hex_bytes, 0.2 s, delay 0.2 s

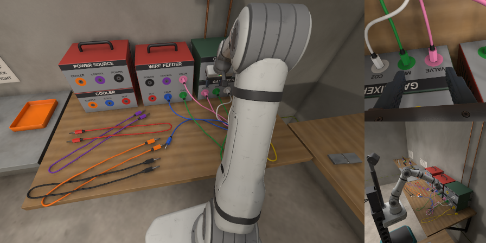R 156 470 699, -6 91 42, -99 -1 -12, 56. Base. Head -15 47. Camera 624, 0 73 69, 100 0 0

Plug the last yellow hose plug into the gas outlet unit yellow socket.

7C55D774384081C8976A2800800800800800
